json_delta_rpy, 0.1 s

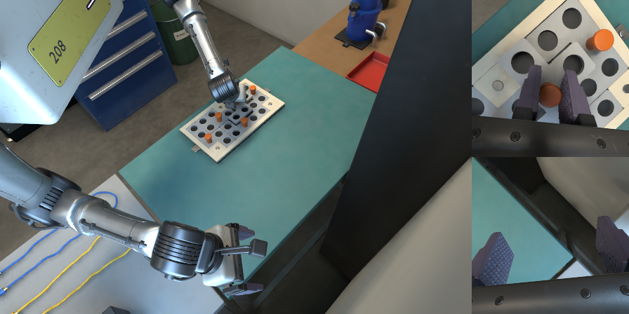R 346 -233 209, 55 15 -82, 26 -97 0, 94. L 218 348 57, 2 56 -82, 100 2 3, 23. Base. Camera 420 -378 820, -18 52 -83, 98 14 -12

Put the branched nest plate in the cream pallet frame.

{"left": {"position": {"x": 0.6, "y": -0.4, "z": -0.8}, "grip": 0.00}}
